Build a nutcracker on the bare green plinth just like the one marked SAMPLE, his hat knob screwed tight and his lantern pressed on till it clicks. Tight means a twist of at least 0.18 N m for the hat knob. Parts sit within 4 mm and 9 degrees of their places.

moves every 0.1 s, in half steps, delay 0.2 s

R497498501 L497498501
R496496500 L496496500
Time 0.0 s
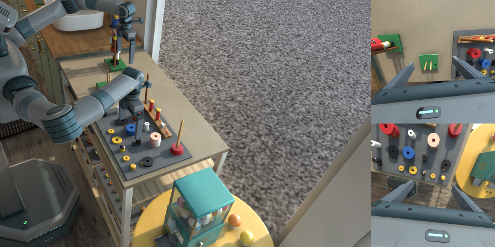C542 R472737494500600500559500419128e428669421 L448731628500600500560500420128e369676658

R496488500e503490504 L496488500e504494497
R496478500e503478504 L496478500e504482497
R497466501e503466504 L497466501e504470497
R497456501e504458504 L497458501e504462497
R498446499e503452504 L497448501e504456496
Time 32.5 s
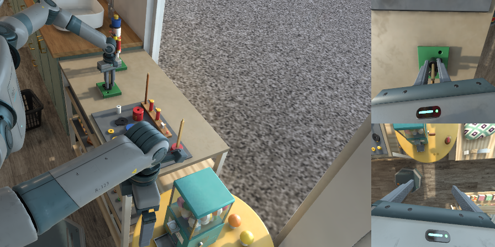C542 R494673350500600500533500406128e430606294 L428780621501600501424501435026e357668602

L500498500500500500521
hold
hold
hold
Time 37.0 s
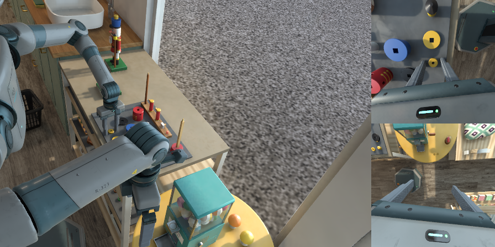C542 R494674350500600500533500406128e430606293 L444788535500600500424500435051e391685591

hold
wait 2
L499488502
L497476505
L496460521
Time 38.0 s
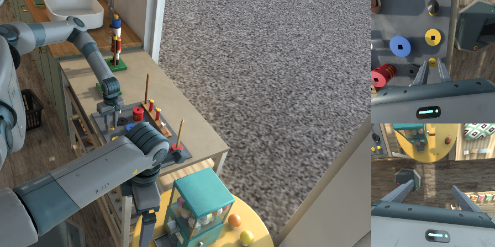C542 R494674350500600500533500406128e430606293 L444784537500600500424500436029e389681593

L481444609e430444528
L478446612
L473448612
L471452613
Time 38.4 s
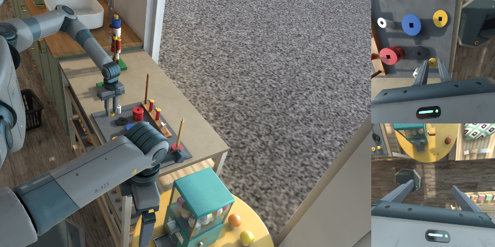C542 R494674350500600500533500406128e430606293 L442772556500600500424500436029e376671599

L466454613
L463458614
L460462612
L460464612
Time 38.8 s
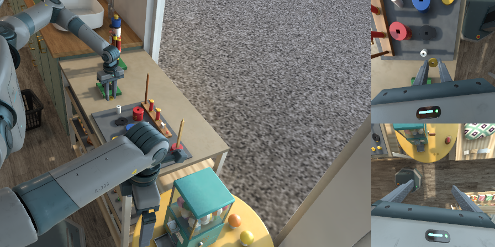C542 R494674350500600500533500406128e430606293 L437763576500600500424500436029e361665602

L462464613
L464466616
L469468616
L474472615e488486501
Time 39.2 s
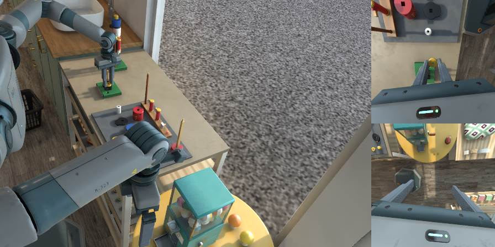C542 R494674350500600500533500406128e430606294 L430757597500600499424500436029e349661602

L480476608
L485488593
L488502574
L491514545
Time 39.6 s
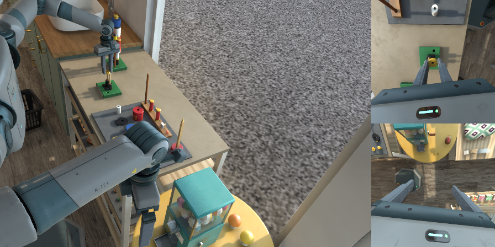C542 R494673350500600500533500406128e430606294 L425752618500600499424500436029e345659602

L496520522
L497514505
hold
hold
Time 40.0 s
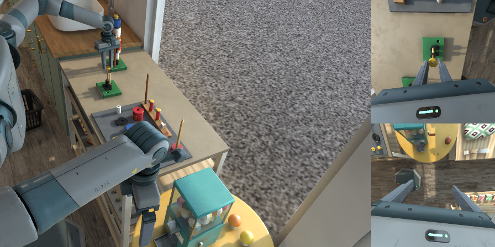C542 R494673350500600500533500406128e430606294 L423754628500600500424500435029e347659602

hold
hold
hold
hold
L499498497
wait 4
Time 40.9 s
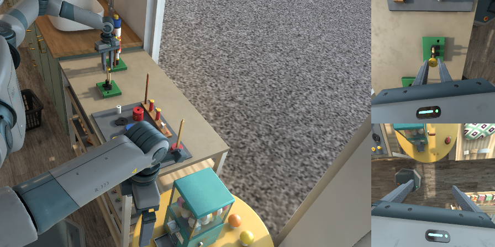C542 R494673350500600500533500406128e430606294 L423755628500600500424500435029e347660602

L496502498
L496504498
L496508498
L498510499
L498512499
L498510499
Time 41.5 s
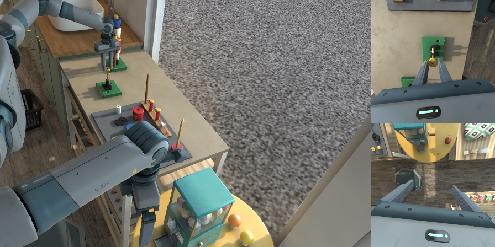C542 R494673350500600500533500406128e430606294 L423756628500600500424500435029e347660602

L498506499
hold
hold
L498500499
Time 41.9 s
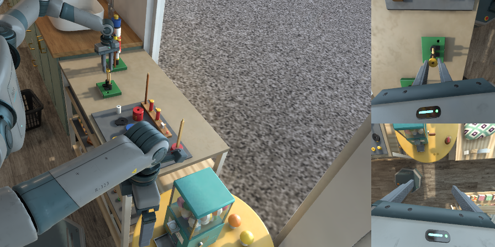C542 R494674350500600500533500406128e430606294 L423758628500600500424500436029e347661602

L498506499
L498516499
L498536499
L498552499
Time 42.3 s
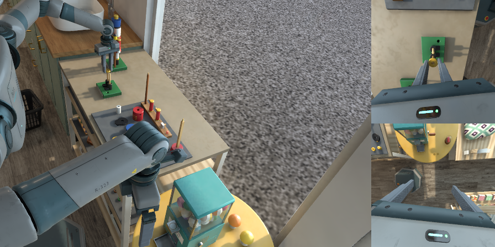C542 R494673350500600500533500406128e430606294 L423759628500600500424500435029e348661602

L498562499
L498562499
L498550499
L498534499
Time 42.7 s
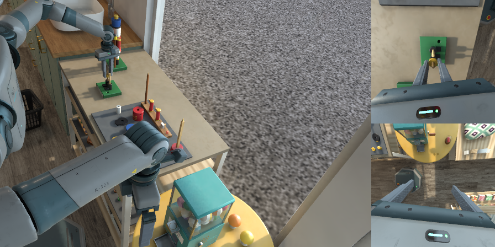C542 R494673350500600500533500406128e430606294 L423768628500600500424500436030e350663602

L498514499
L498504499
hold
hold
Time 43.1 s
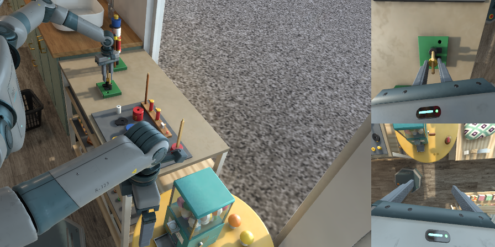C542 R494674350500600500533500406128e430606294 L423774628500600500424500435029e353666602

hold
L498498499500500500522
hold
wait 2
L499492497
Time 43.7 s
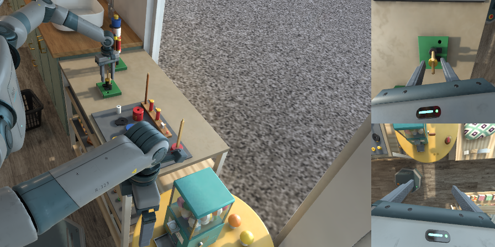C542 R494674350500600500533500406128e430606294 L423775628500600500424500435051e353666602

L499482497
L507470486
L517464466e504484502
L534474441
L547496419
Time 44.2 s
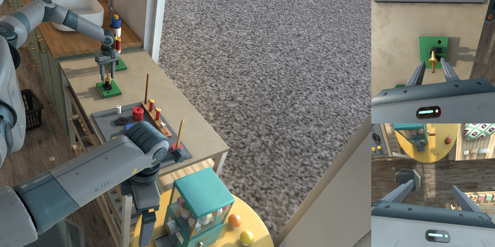C542 R494673350500600500533500406128e430606294 L424772628500600500424500436051e352665602

L556514401
L558520388
L554516382e558512495
L550512377
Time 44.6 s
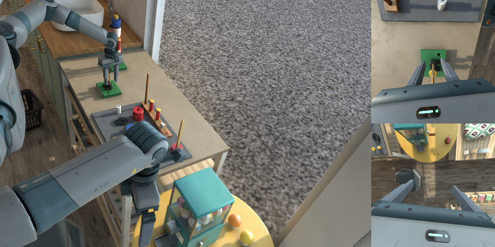C542 R494674350500600500533500406128e430606294 L431770615500600500424500435051e356665602

L545506375
L537502371
L535498372
L535498372e567512487
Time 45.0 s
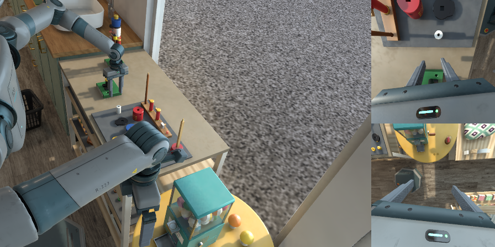C542 R494674350500600500533500406128e430606294 L441773593500600500424500435051e366667601

L535496372
L533496371
L533498371
L533500371
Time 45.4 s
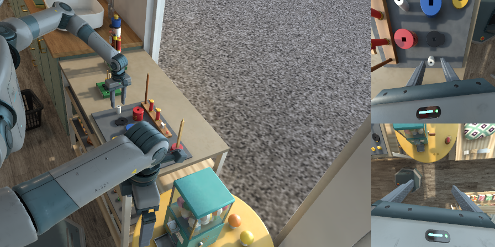C542 R494674350500600500533500406128e430606294 L448773570500600500424500435051e377670599

L535502372e593522461
L535504372e599522453
L535504372
L533506371
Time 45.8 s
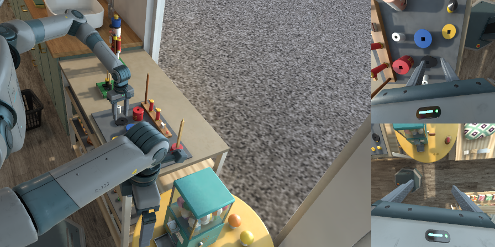C542 R494674350500600500533500406128e430606294 L454773549500600500424500435051e392674594

L532508373
L534510374
L533512376e593530421
L533512376
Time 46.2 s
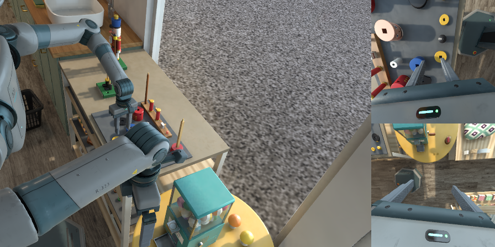C542 R494674350500600500533500406128e430606293 L462775523500600500424500435051e409679584

L529518389
L523528409
L514534440
L506534470
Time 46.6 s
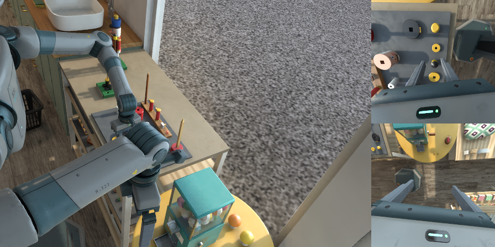C542 R494674350500600500533500406128e430606293 L468777500500600500424500435051e425685569

L501526489
hold
hold
hold
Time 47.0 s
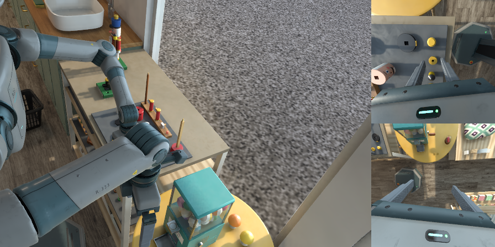C542 R494674350500600500533500406128e430606294 L470784492500600500424500435051e430690562

hold
hold
L498498504
L497498505
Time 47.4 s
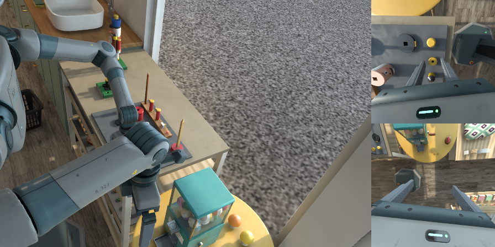C542 R494674350500600500533500406128e430606293 L470784492500600500424500435051e429691562

hold
hold
hold
L497508501
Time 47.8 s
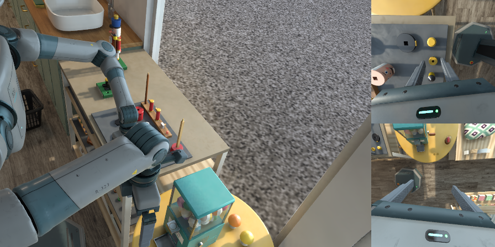C542 R494674350500600500533500406128e430606293 L470784493500600500424500435051e429690562

L497516501
L497522501
L498520499
hold
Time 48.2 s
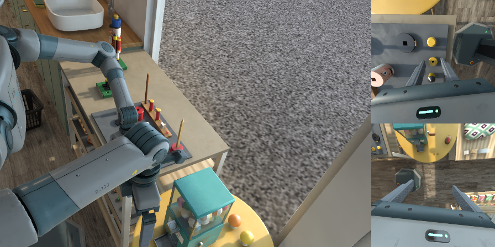C542 R494674350500600500533500406128e430606293 L470786493500600500424500435051e429691562

L497504501
hold
L496498503500500500460
L497498501500500500460
L497498501500500500460
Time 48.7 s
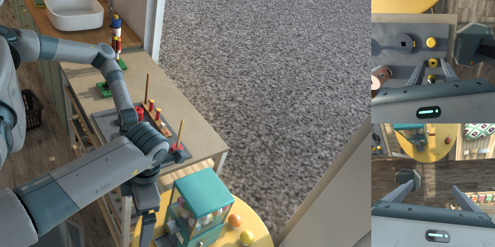C542 R494674350500600500533500406128e430606293 L470788493500600500424500435051e429693561

hold
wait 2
L499498502500500500469
hold
hold
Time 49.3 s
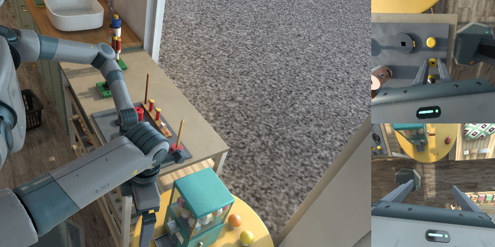C542 R494674350500600500533500406128e430606293 L470788492500600500424500435029e429693561

hold
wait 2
L497488501
L496476504
L491458522
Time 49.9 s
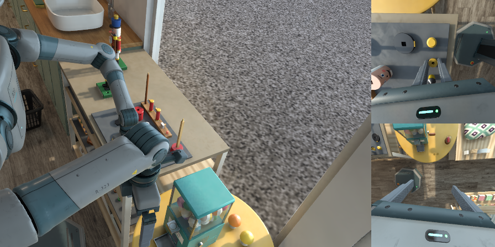C542 R494674350500600500533500406128e430606293 L471788493500600500424500435029e429693561

L486448542e483460538
L479440570e467450557
L474440592e451444572
L470440606
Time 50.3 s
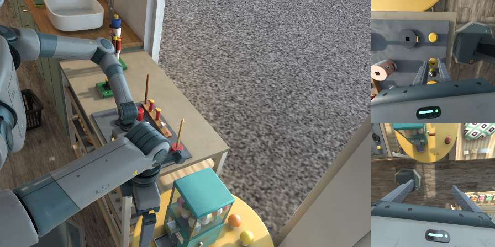C542 R494674349500600500533500406128e430606293 L469781497500600500424500435029e427689565

L467442611
L466444613
L463450614
L462458617
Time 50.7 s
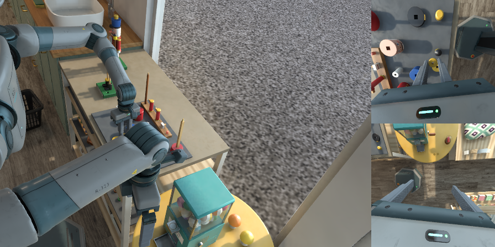C542 R494674350500600500533500406128e430606293 L464770516500600500424500436029e416679579

L459466618e410458556
L457476622
L455484621
L455490623
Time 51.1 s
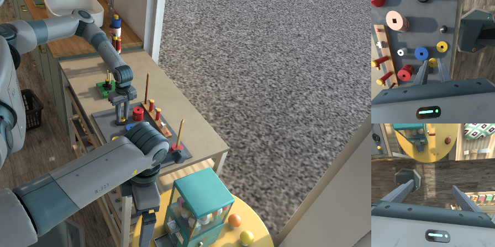C542 R494674350500600500533500406128e430606293 L457763537500600500424500436029e399671591

L453492622
L451494621
L454494620e416480521
L454490620e423480515
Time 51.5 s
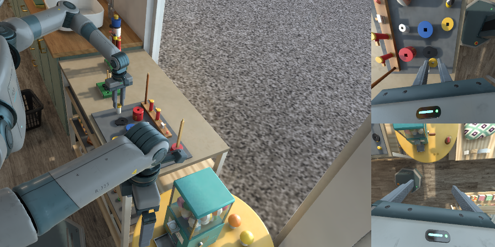C542 R494674350500600500533500406128e430606293 L449761559500600500424499436029e381667598

L455486621e429480512
L454482620e433480509
L456478619
L456472619
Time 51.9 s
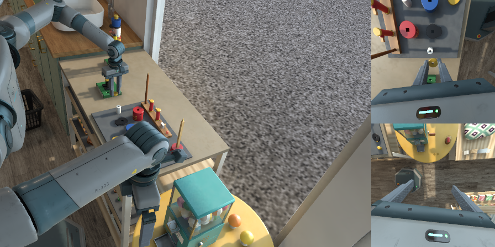C542 R494674350500600500533500406128e430606293 L441760581500600499424499436029e366663602

L457470617
L459468614
L463468609
L469480594
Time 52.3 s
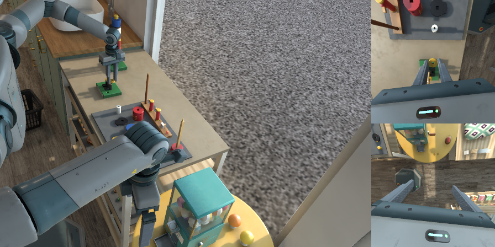C542 R494674350500600500533500406128e430606293 L433755603500600499424499436029e354660603

L474494574
L481510547
L489518521
L495514506
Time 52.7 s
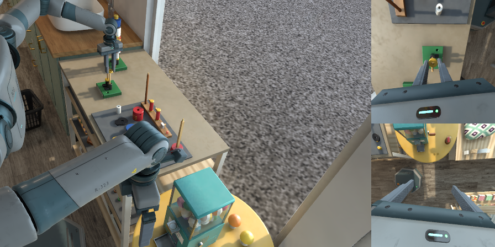C542 R494673350500600500533500406128e430606293 L428752620500600499424499436029e349659603

L498506499
hold
hold
hold
hold
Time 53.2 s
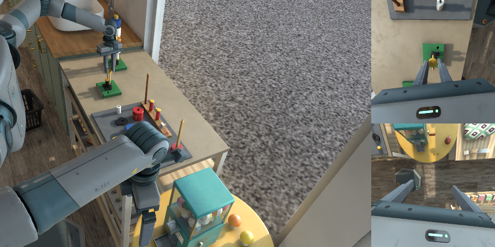C542 R494674350500600500533500406128e430606294 L427755621500600500424500435029e349660603

L500498496
hold
hold
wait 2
L498502499
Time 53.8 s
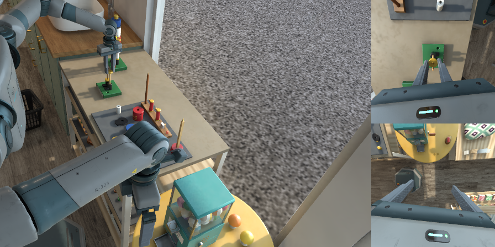C542 R494674350500600500533500406128e430606294 L428755621500600500424500435029e349660603

L498504499
L498508499
L496510498
L496512498
L498510499
